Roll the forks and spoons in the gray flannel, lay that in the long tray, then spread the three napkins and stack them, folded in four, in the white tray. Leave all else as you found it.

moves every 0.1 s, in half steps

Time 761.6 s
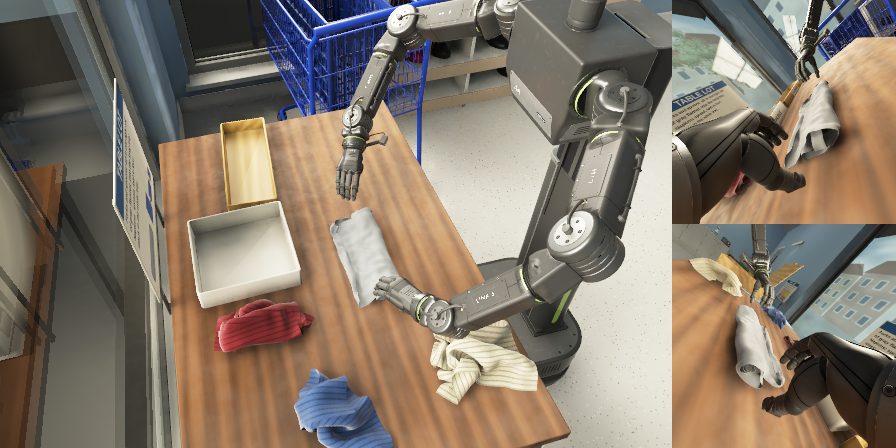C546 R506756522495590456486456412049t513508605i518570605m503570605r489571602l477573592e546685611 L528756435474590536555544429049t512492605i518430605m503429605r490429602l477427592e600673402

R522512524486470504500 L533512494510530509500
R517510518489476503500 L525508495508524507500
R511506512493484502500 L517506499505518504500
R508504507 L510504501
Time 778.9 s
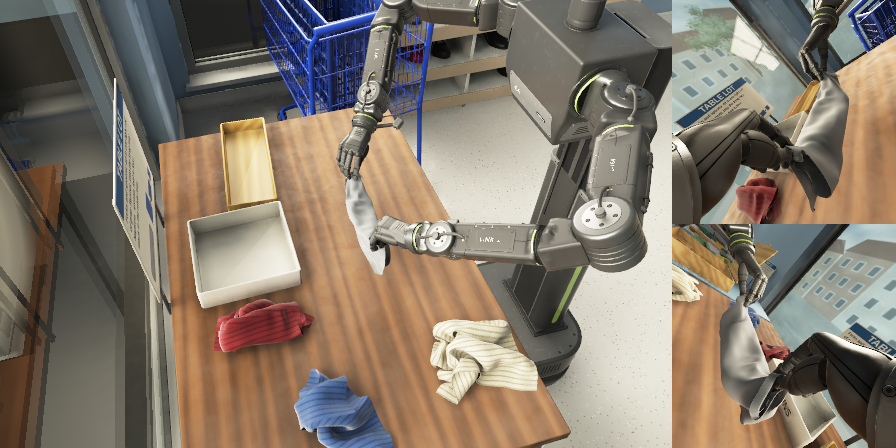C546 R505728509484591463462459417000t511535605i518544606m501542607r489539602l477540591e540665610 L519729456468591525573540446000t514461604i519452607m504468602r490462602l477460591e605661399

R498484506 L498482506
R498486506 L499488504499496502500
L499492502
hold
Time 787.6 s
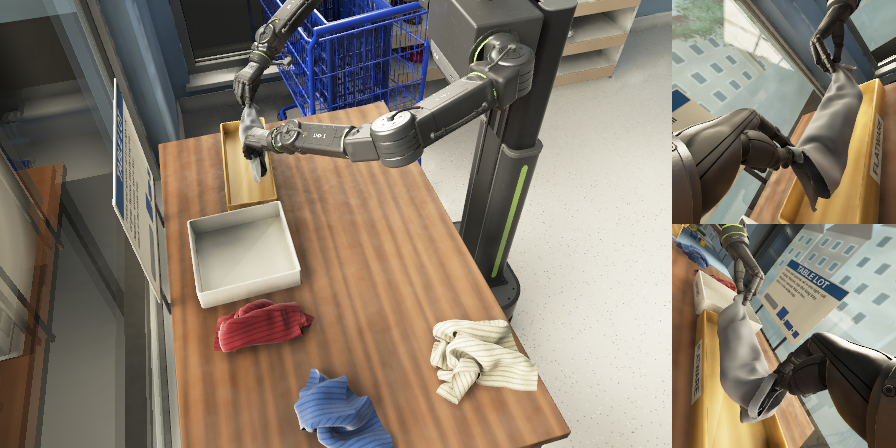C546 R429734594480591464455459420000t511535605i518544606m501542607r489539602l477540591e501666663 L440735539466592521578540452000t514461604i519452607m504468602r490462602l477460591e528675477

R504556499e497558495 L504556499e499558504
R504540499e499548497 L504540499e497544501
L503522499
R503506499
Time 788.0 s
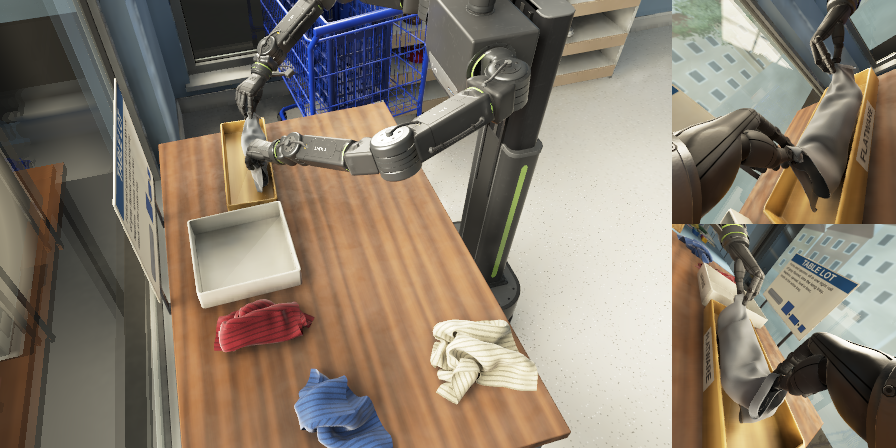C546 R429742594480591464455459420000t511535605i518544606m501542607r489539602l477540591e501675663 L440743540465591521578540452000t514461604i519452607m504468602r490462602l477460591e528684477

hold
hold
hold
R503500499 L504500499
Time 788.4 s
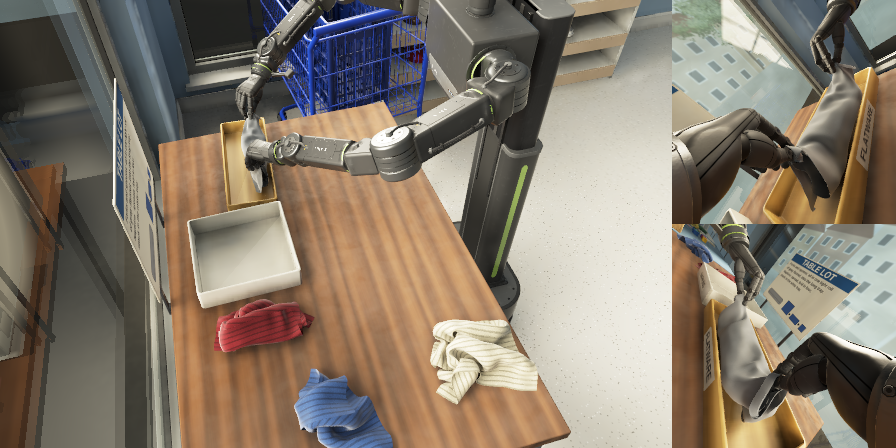C546 R429742594480591464455459420000t511535605i518544606m501542607r489539602l477540591e501675663 L440743539465591521578540452000t514461604i519452607m504468602r490462602l477460591e528684477

R503500499500502500500 L503502499
R501504498 L501504498502498501500
R499508497502504501500 L499508496
R497512497502504501500 L499510496502496501500
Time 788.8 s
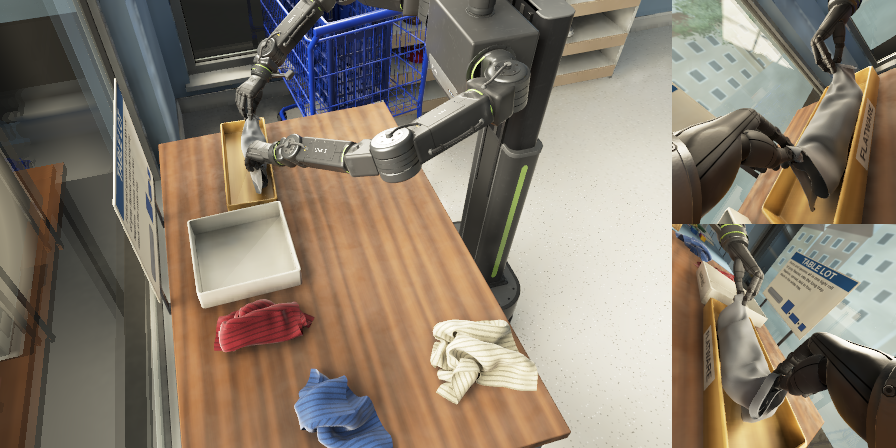C546 R428743594480591465454459421000t511535605i518544606m501542607r489539602l477540591e501676662 L439744539465591521578541453000t514461604i519452607m504468602r490462602l477460591e528685477

R495512496 L497512495500496500500
R495512496499504502500 L495514496500496500500
R493510496499504502500 L493512496500496500500
R491510495 L489510496
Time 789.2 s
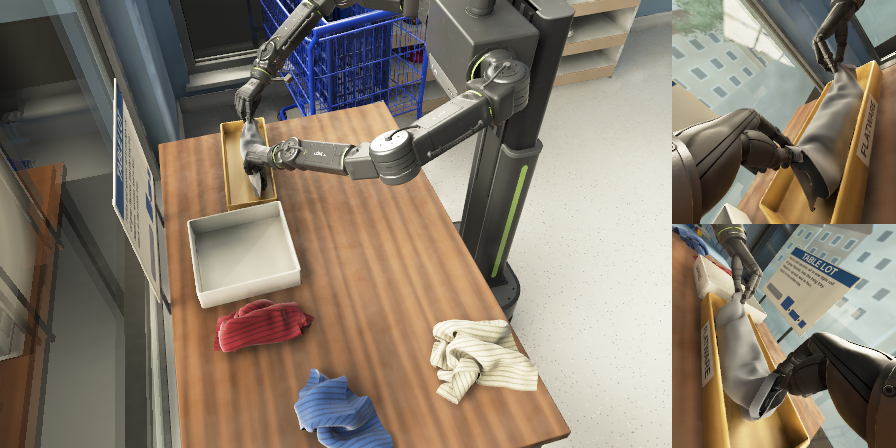C546 R427746594479591465453459422000t511535605i518544606m501542607r489539602l477540591e500678661 L438747539465591521579541454000t514461604i519452607m504468602r490462602l477460591e528688478

R489506494 L487508494
R487506494 L487506494
R487506494 L487506494
R485504495 L487506494
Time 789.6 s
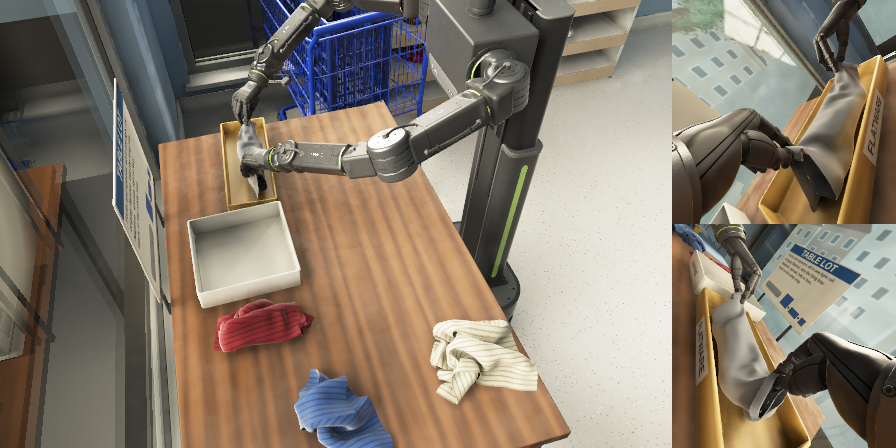C546 R424747593478591465453459422000t511535605i518544606m501542607r489539602l477540591e499680659 L435748538465591520580541455000t514461604i519452607m504468602r490462602l477460591e526688481

R485504495 L487506496
R487504496 L487504496
R489504496 L489504496
R493502496 L493502496
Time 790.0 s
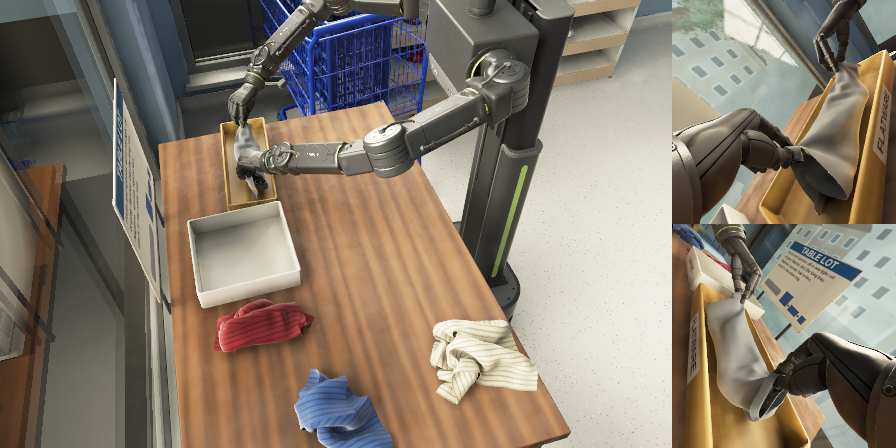C546 R422749592479591465453459422000t511535605i518544606m501542607r489539602l477540591e498681656 L432749537465591520579541455000t514461604i519452607m504468602r490462602l477460591e525687484

R497500497 L497502497
hold
hold
hold
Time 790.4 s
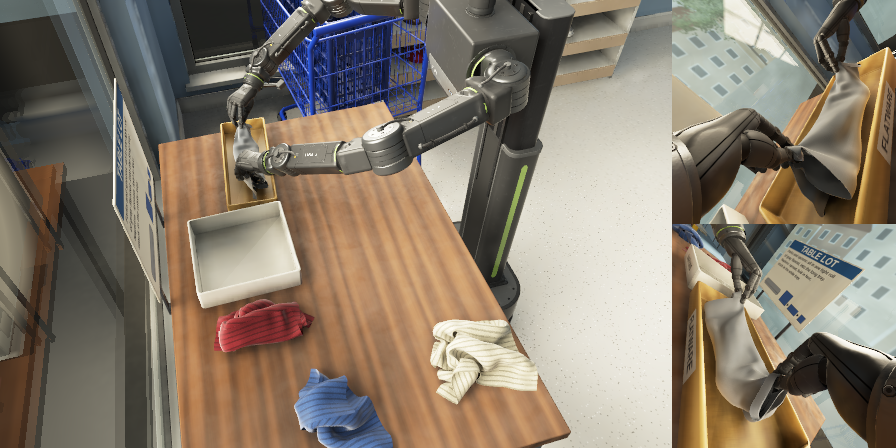C546 R421749592478591465453459422000t511535605i518544606m501542607r489539602l477540591e497682655 L432750537465591520579541455000t514461604i519452607m504468602r490462602l477460591e524687485

hold
R503500499 L503500499
R501502498 L503502499
R501504498 L503504499
R501508498 L503508499
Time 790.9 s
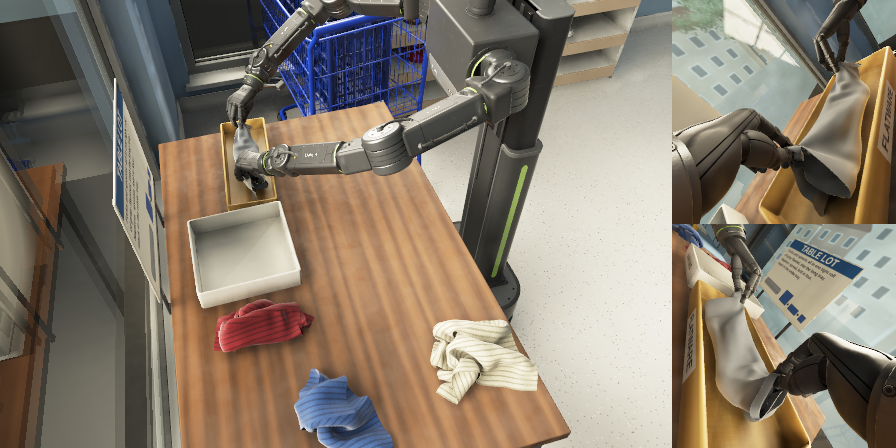C546 R420750592478591465453459422000t511535605i518544606m501542607r489539602l477540591e497682654 L431750537465591520580541455000t514461604i519452607m504468602r490462602l477460591e524687485

R500512500 L501512498
R498516499 L501514498
R498516499 L501514498
R498518499 L501514498
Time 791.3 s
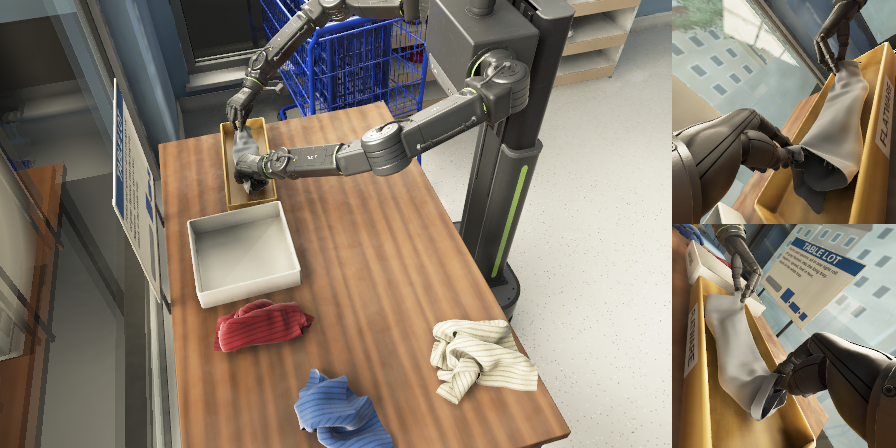C546 R420752592478591465453459422000t511535605i518544606m501542607r489539602l477540591e497684653 L431753537465591520580541455000t514461604i519452607m504468602r490462602l477460591e524688486

R498516499 L501514498
R498516499 L499516497
R499518497 L499516497
R499518497 L499516497
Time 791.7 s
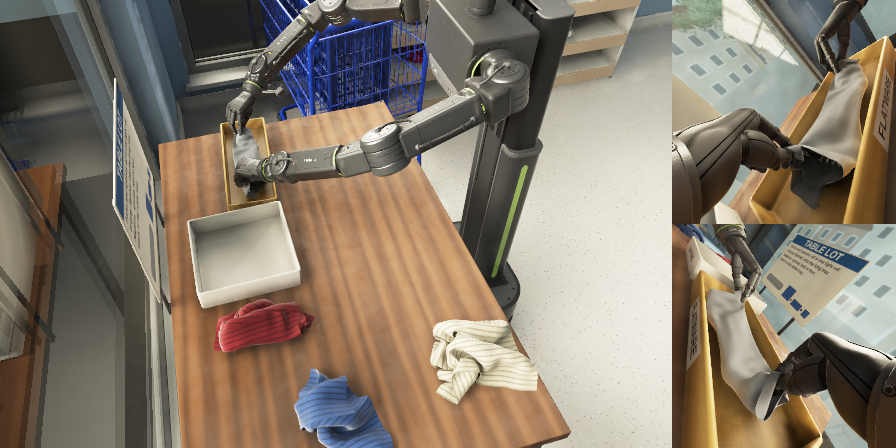C546 R419756592478591465453459422000t511535605i518544606m501542607r489539602l477540591e496687651 L430756537465591520580541455000t514461604i519452607m504468602r490462602l477460591e523690488

R498516499 L501512498
R500514500 L501510498
L503508499
R503506499 L503506499
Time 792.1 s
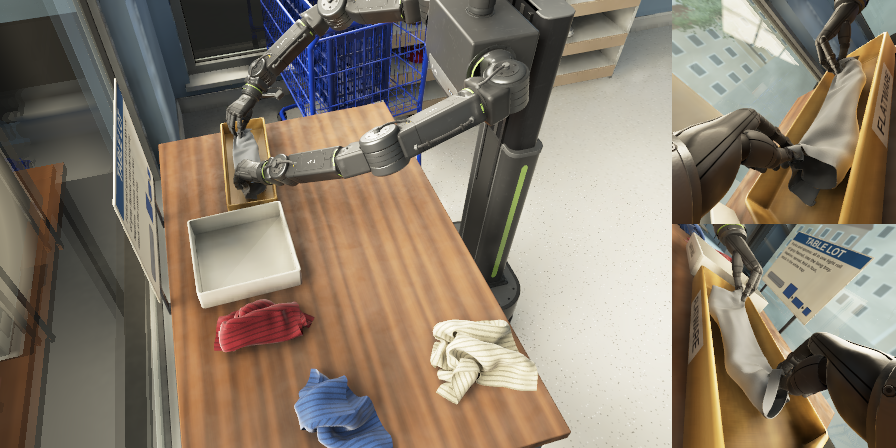C546 R418758592478591465453459422000t511536605i518544606m501542607r489539602l477540591e496689650 L430758537465591520579541455000t514461604i519452607m504468602r490462602l477460591e523692490

hold
hold
hold
hold
Rt506533481i497480490m503489493r500502500l499502501 L504500499t504470482i497523490m500501499r500498500l499498501
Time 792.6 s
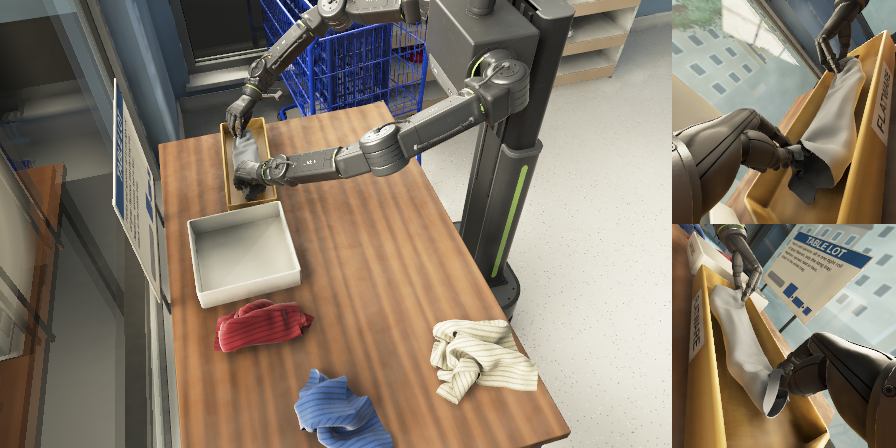C546 R418759592478591465453459422000t511536605i518544606m501542607r489539602l477540591e496690649 L430758536465591520580541455000t514461604i519452607m504468602r490462602l477460591e523692490

Rt504514493i499494497m502500497r499510501l498509502 Lt501489494i499507497m499489503r500493500l498493501
Rt502491499i499512500m501512499r500517501l499517501 Lt499512499i499493498m499475505r499481500l499481501
R503498499t501482500i499515500m501519500r500517500l501521500 Lt498521500i499487499m499475504r499480500l500480500
Rt501479501i499518499m501516499r501510499l502514499 Lt498525501i498486498m500479502r500486500l501486499
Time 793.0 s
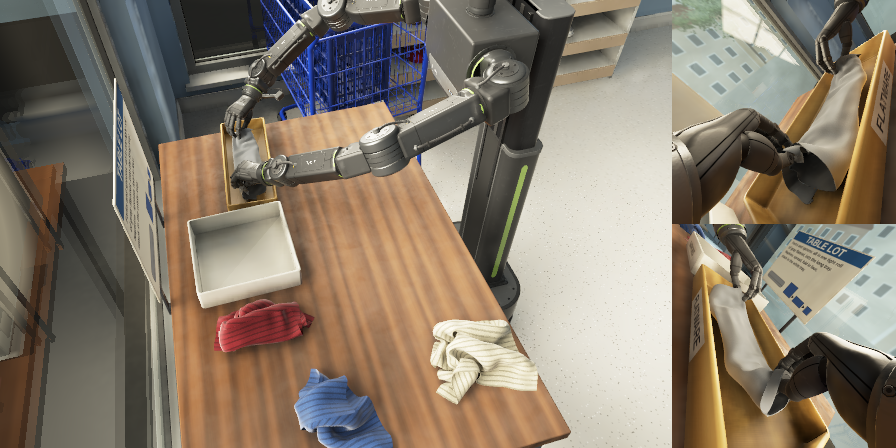C546 R418759592478591465453459422010t513530604i518552606m503553606r489553603l475555593e496690649 L430758536465591520580541455008t513469603i518447606m503448606r489446603l475444593e523692490

Rt500486501i500510499m501508499r501508499 Lt499515501i499491499m500490499r501493500l501493499
Rt500496500i500503499l501502499 Lt500505500i500498499m500496499
R503498499i500499500r500503500 Lm500499500l501499500
Lt500499500
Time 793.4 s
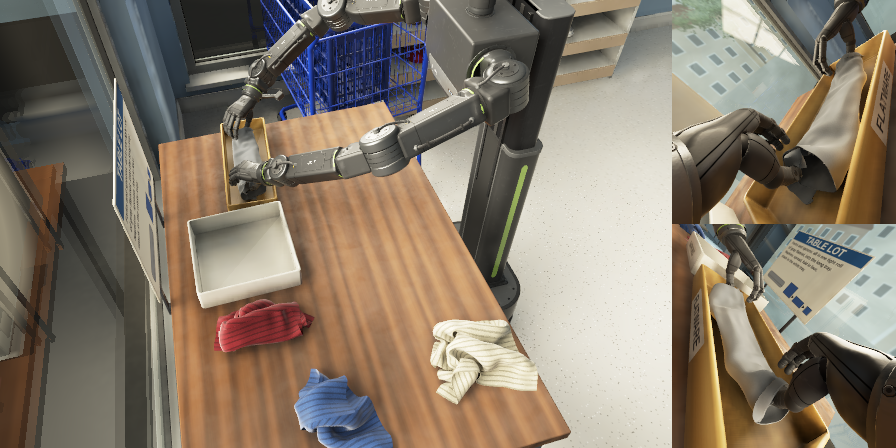C546 R418759592478591465453459422031t513518604i518561605m504561605r490561602l477562592e496690649 L430758536465591520580541455031t513483604i518438605m503439605r490439603l476437592e523692490

hold
hold
hold
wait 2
R504496501 L505498497
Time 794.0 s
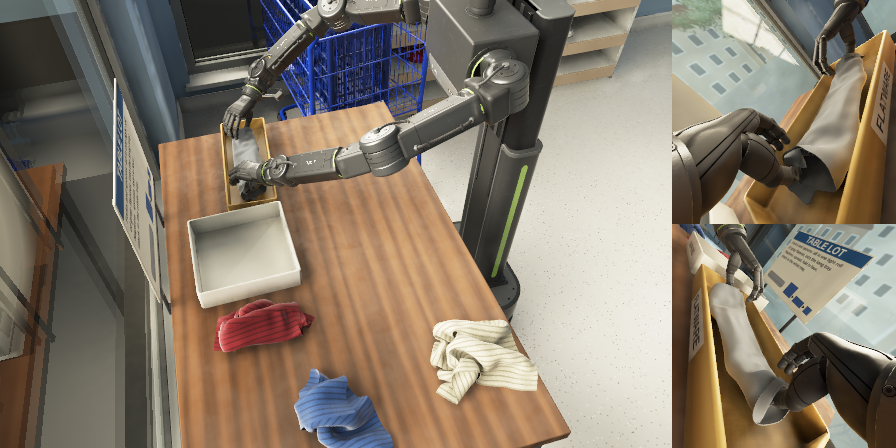C546 R418759592478591465453459422030t513518604i518561605m504561605r490561602l477562592e496690649 L430758536465591520580541455031t513482604i518439605m504439605r490439603l477438592e523692490

R503496505 L506498496
R503496511 L508496490
R501496515 L511494487
R503494518 L512494483
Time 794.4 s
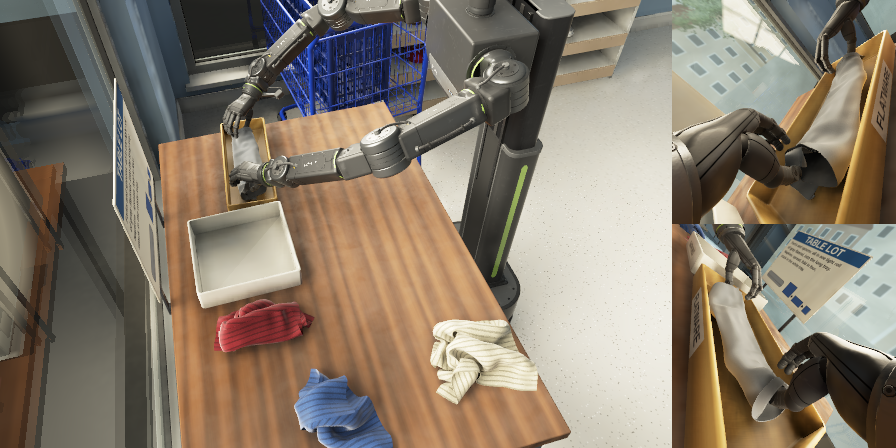C546 R418759594478591465452459422030t513518604i518561605m504561605r490561602l477562592e496690650 L430758535465591520580541455031t513482604i518439605m504439605r490439603l477438592e524692489

R503494518 L514494482
R502492520 L513494481
R502490520 L513492481
R503486518 L511488485
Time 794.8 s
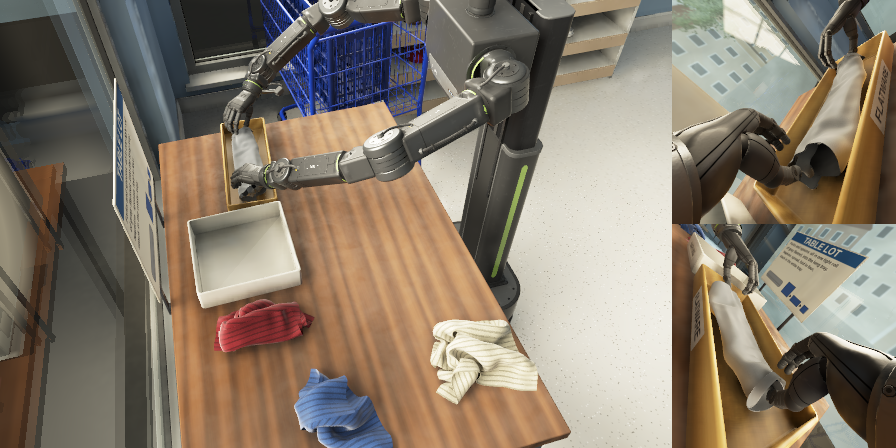C546 R418758597478591465453459422030t513518604i518561605m504561605r490561602l477562592e497689651 L432757532465591520580541455031t513482604i518439605m504439605r490439603l477438592e525691485

R504480514 L513480487
R503470509 L511472491
R504464508 L510466495
R504460506 L510462495
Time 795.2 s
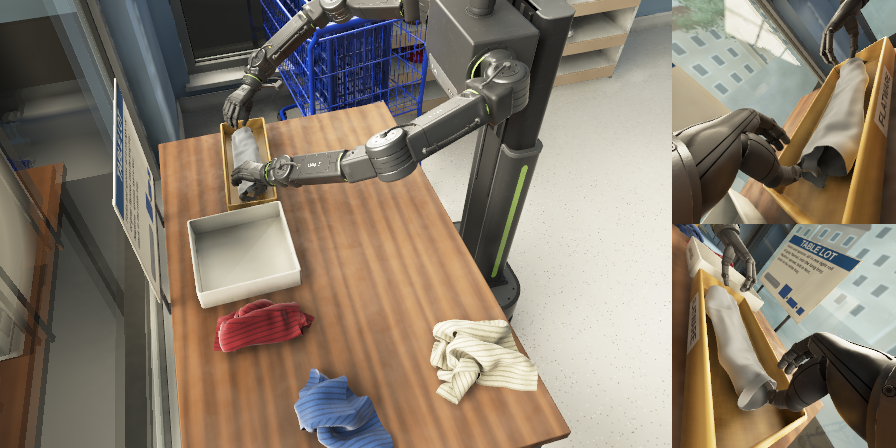C546 R418753599478591465452459422030t513518604i518561605m504561605r490561602l477562592e497686654 L433753530465591520580541455031t513482604i518439605m504439605r490439603l477438592e526689482

R504460506 L508462496
R507460504 L508460496
R507462504 L508464496
R506470502 L508470496
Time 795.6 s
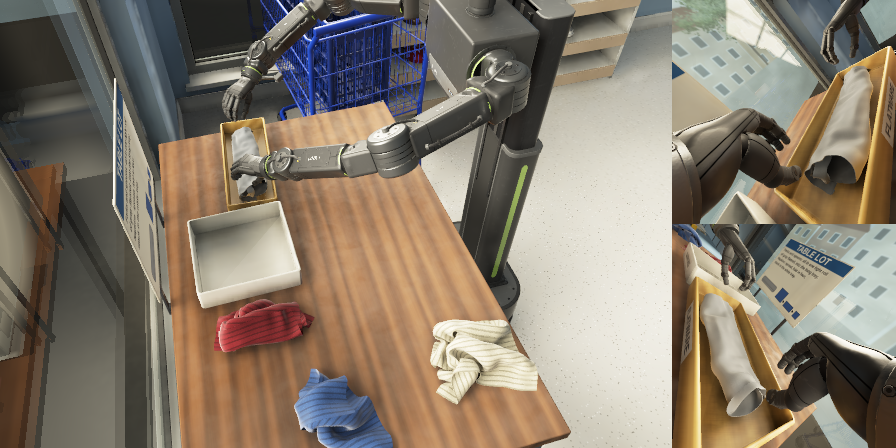C546 R419747600478591465452459422030t513518604i518561605m504561605r490561602l477562592e498681657 L434747530465591520580541455031t513482604i518439605m504439605r490439603l477438592e527684479

R504478501 L507478498
R502486501
L504494499
hold
hold
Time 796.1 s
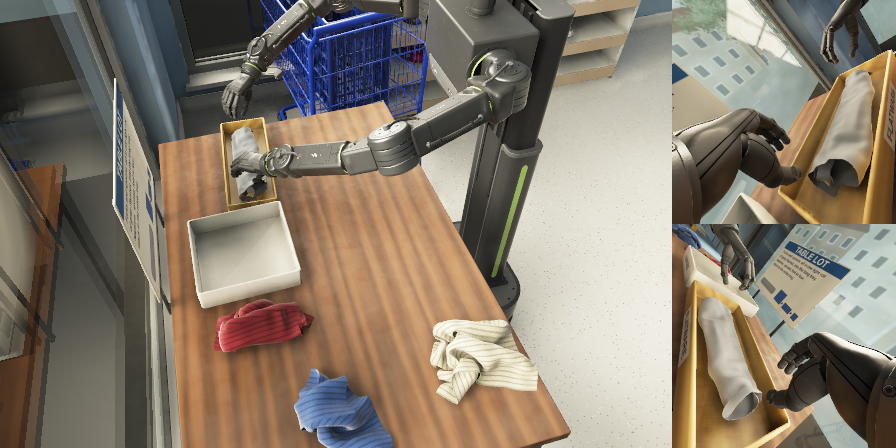C546 R419745600478591465453459422030t513518604i518561605m504561605r490561602l477562592e499679658 L434745530465591520580541455031t513482604i518439605m504439605r490439603l477438592e527681478

R511492499501502498500t500497500i500503500m500503500r500503500l500503500 L509494497500498500500t500504500i500497500m500496500r500496500l500496500
R520486498503506497500t500493500i500507500m500506500r500507500l500507500 L520488496499494497500t500507500i500494500m500493500r500493500l500493500
R537474497506510496500 L537476491497490495500t500506500
R552464494508514494500 L552466488496486492500
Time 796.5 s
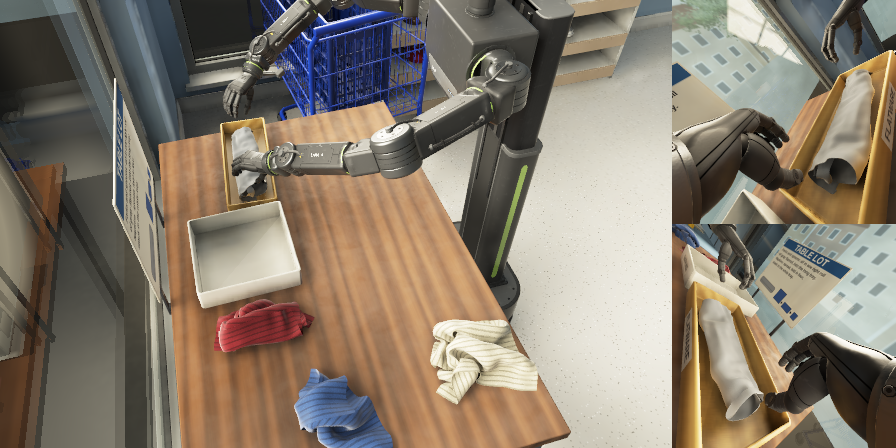C546 R421744600479592467450461423041t512513604i518566605m504566605r490567602l477568592e500677660 L436743529465592519581539457041t512488604i518434605m503434605r490433603l477432592e529681475

R570454492511520493500 L570458481496482488500e538470447
R582452489511522491500 L581456478494478485500e543466445
R583458485511522491500 L580462474496476486500e542466451
R577468483509522490500 L575470472496478488500e537474459
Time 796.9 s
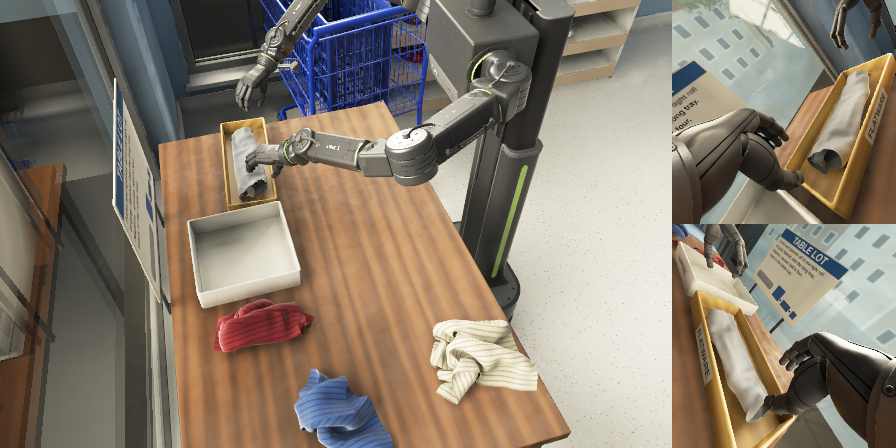C546 R431737599479594474441467427044t512511604i518568605m504567605r490568602l477569592e505663667 L446737526469594513587534465043t512489604i518433605m503432605r490432602l477431592e536677466

R576474481509522490500e519454513 L569478468498478487500
R587482474511524487500e523492527 L576484462496476486500
R603488469514526482500e527526540 L587486455497474484500
R614492466515528480500e520544534 L595488449497472484500
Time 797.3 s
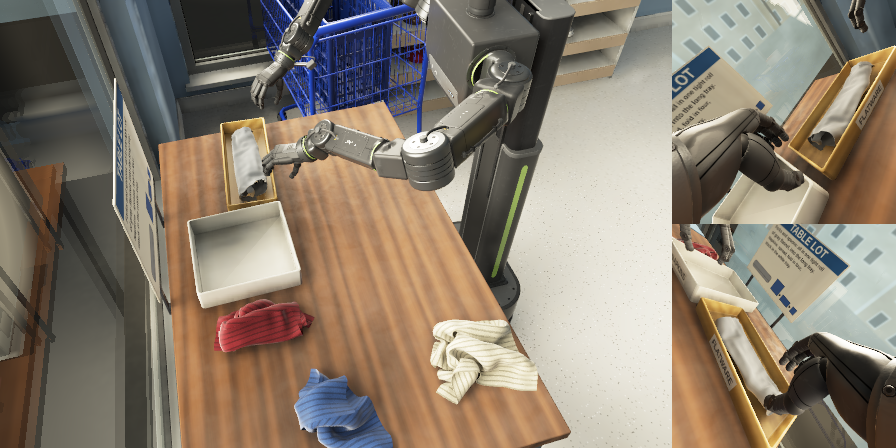C546 R446733595482597483428475436044t512511604i518568605m504567605r490568602l477569592e509660671 L460733519475597507594526478043t512489604i518433605m503432605r490432602l477431592e543674459

R613488464514528482500e510548520 L595488447497470482500
R602488466513526485500e499536504 L588490449497472484500
R588490470511524487500e489518490 L576492456497476484500
R566492480508518490500 L557494466497482489500
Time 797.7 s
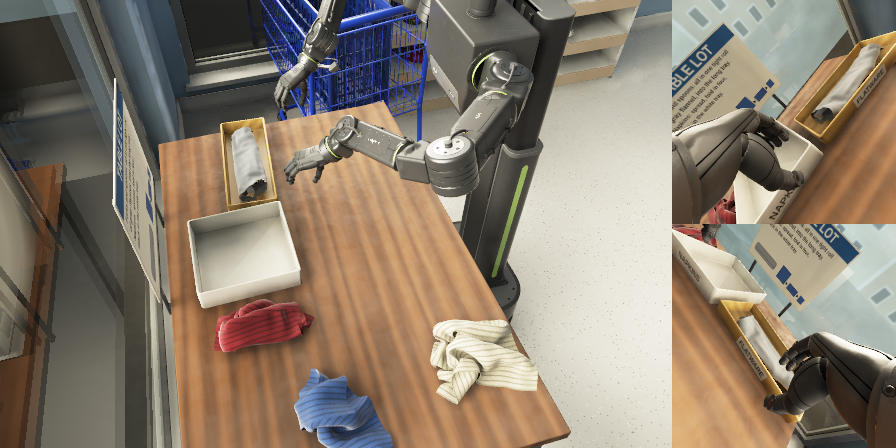C546 R464732590489599493417487446044t512511604i518568605m504567605r490568602l477569592e510666674 L475731511482598502598518493043t512489604i518433605m503432605r490432602l477431592e553672452

R545494485506514494500 L539496477499488491500
L523498489499492496500
R512498496
hold
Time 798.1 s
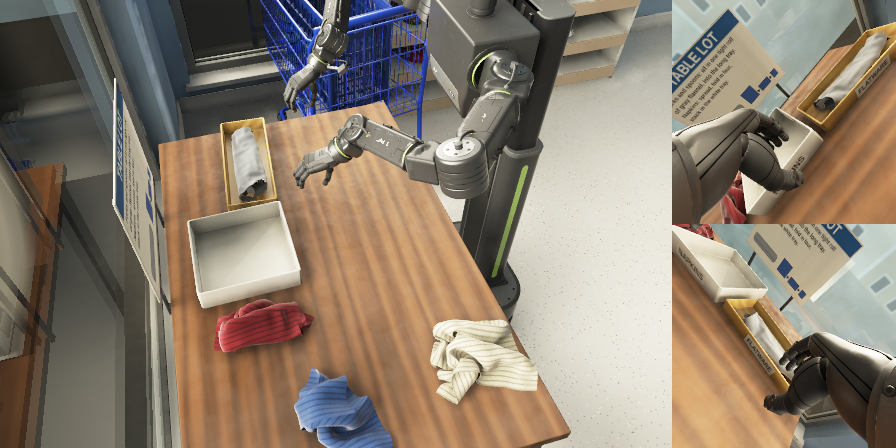C546 R469731588492600496413491451044t512511604i518568605m504567605r490568602l477569592e509666672 L480731508485599501599515499043t512489604i518433605m503432605r490432602l477431592e556671451

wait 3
L502500501
R500500500
L500500500
hold
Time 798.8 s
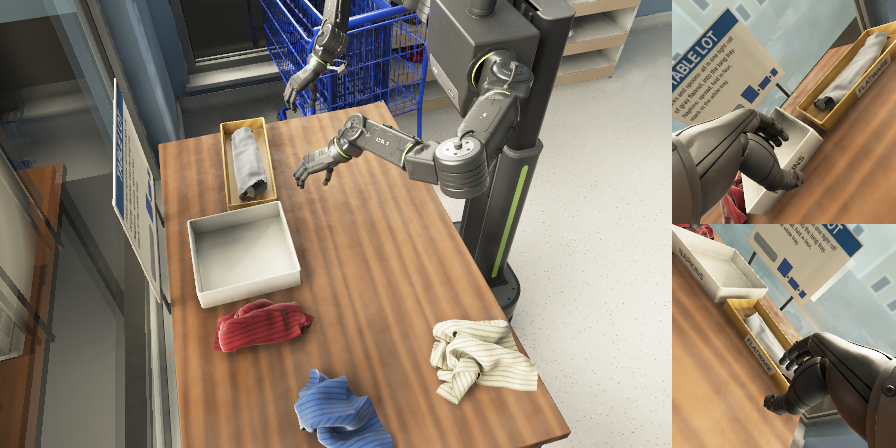C546 R469731588492600496413491451044t512511604i518568605m504567605r490568602l477569592e508666672 L480731508486599500599514499043t512489604i518433605m503432605r490432602l477431592e556671451

R502500501
hold
hold
B500501500
B500506500
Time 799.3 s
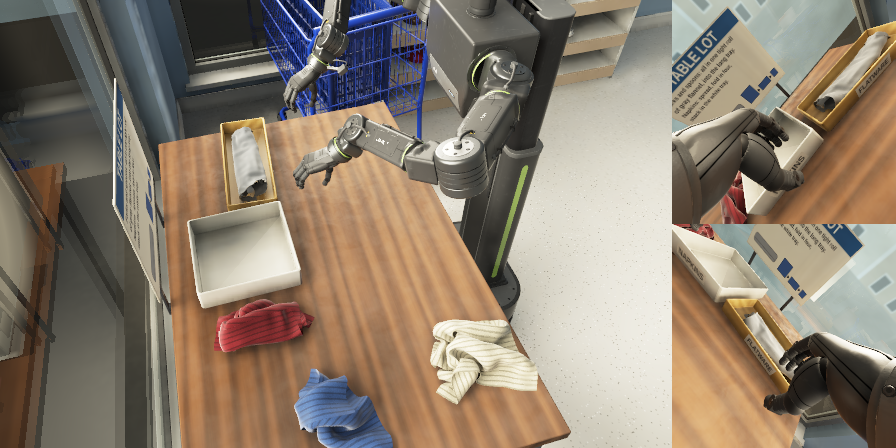C546 R469731588492600496413491451044t512511604i518568605m504567605r490568602l477569592e508666671 L480731508486599500599514499043t512489604i518433605m503432605r490432602l477431592e556671451

B500515500
B500526500
R505498491500500500500 L504500493 B500536500
B500545500
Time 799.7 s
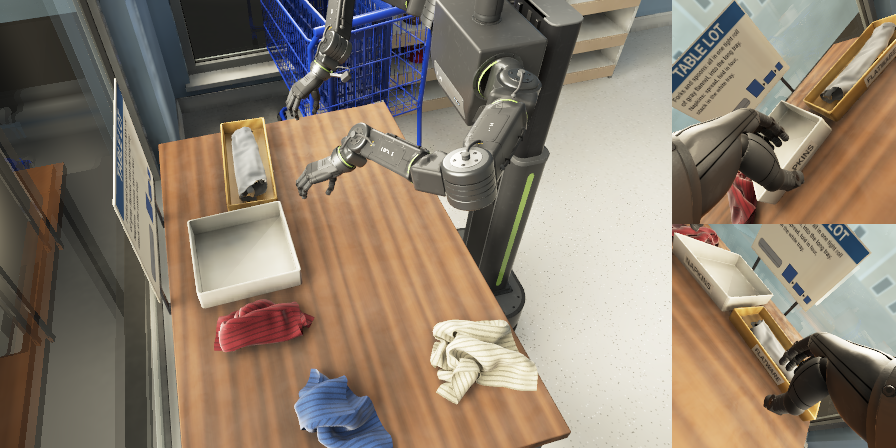C546 R472731576492600496413491451044t512511604i518568605m504567605r490568602l477569592e511666662 L483731497486599500599514499043t512489604i518433605m503432605r490432602l477431592e559671441

R504498495 B500553500
B500560500
B500565500
B500569500
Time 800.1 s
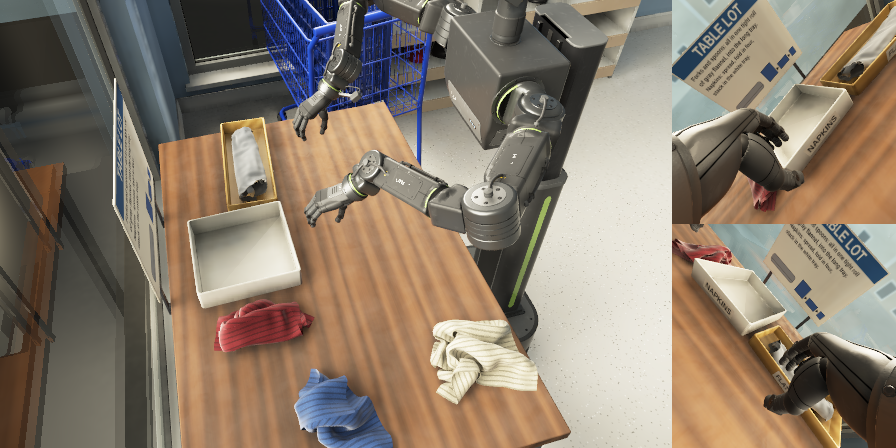C546 R478731556492600496413491451044t512511604i518568605m504567605r490568602l477569592e517666639 L488731476486599500599514499043t512489604i518433605m503432605r490432602l477431592e564671418

B500571500
B500570500
B500568500
B500565500
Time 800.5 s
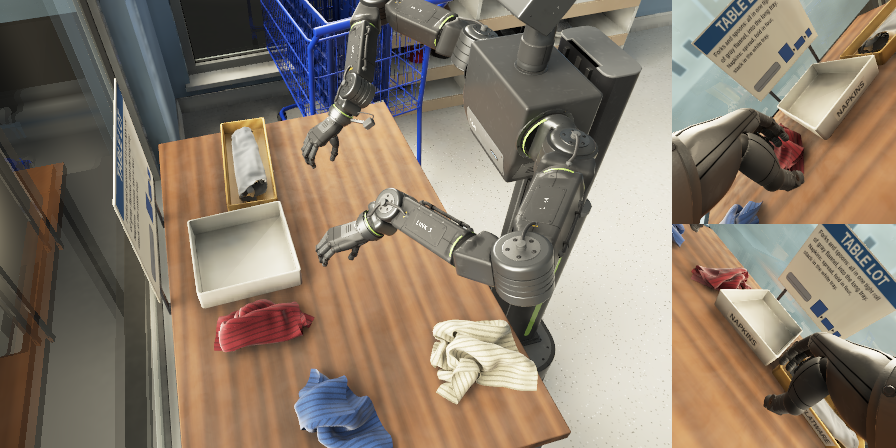C546 R486731524492600496413491451044t512511604i518568605m504567605r490568602l477569592e524666612 L496731444486599501599514499043t512489604i518433605m503432605r490432602l477431592e572671391

B500560500
B500554500
B500546500
B500537500
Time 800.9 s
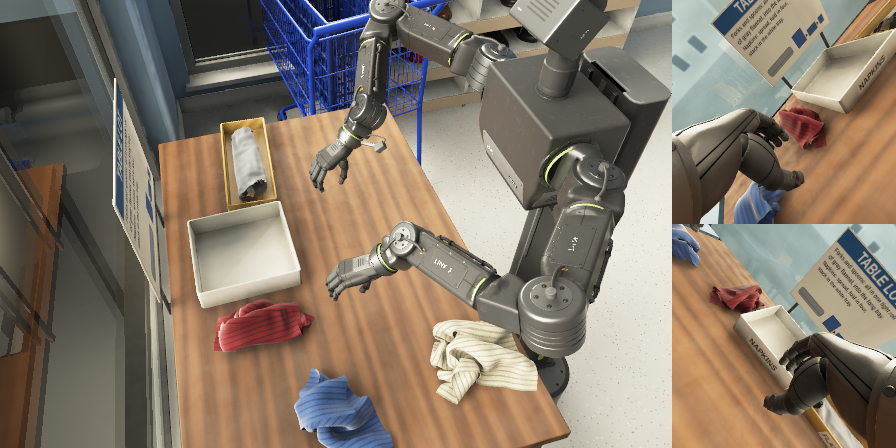C546 R491731503492600496413491451044t512511604i518568605m504567605r490568602l477569592e530666590 L502731423486599501599514499043t512489604i518433605m503432605r490432602l477431592e577671369

R500500506 B500527501
B500516500
hold
hold
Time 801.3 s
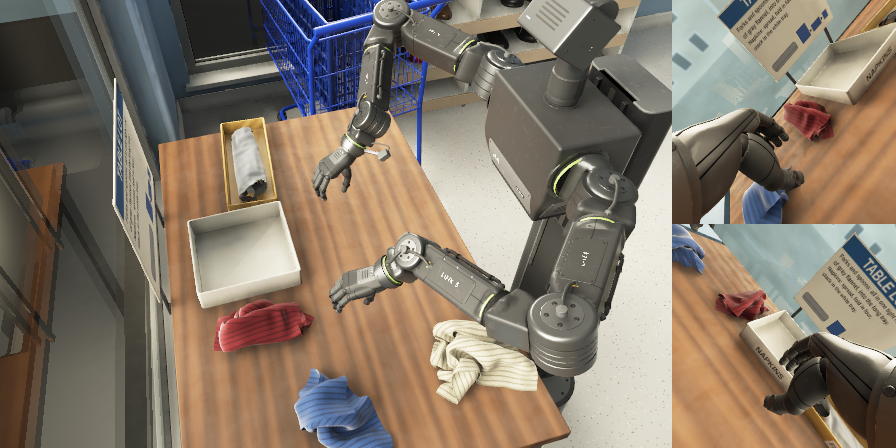C546 R493731497492600496413491451044t512511604i518568605m504567605r490568602l477569592e532666582 L503731418486599501599514499043t512489604i518433605m503432605r490432602l477431592e579671361

hold
hold
hold
R503502491t500501500i500499500r500499500l500499500 L496502499t500498500i500501500m500501500r500501500l500501500
